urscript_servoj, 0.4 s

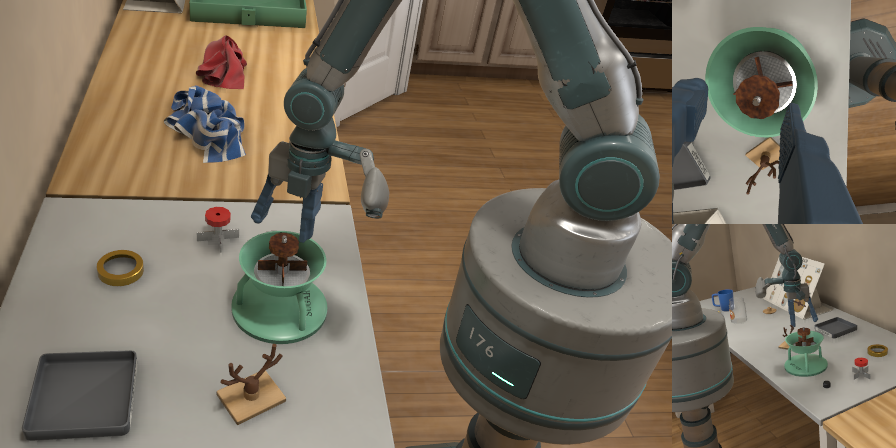R joints 54 29 127 0 23 -84, 276 -341 196, 0 0 -100, -50 87 0, 69. Torso joints 274. Base. Camera 870 352 920, -55 -57 -61, -77 63 10
servoj([0.9474, 0.5148, 2.2246, 0.0026, 0.3994, -1.4707])
rq_move(59)
set_torso([0.274])
set_base([0.000, 0.000, 0.0000])

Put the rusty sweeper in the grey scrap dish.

servoj([0.9453, 0.5904, 2.2170, 0.0039, 0.3316, -1.4702])
set_base([0.000, 0.000, -0.0001])
